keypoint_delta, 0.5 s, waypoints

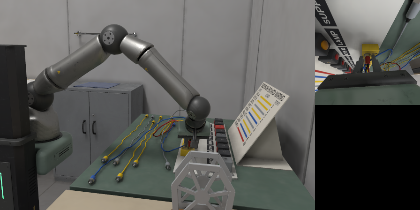R 136 357 996, 1 76 65, -100 0 1, 24. Base. Camera 413, 1 21 98, 100 -3 0

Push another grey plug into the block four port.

R496469487506505492506505496
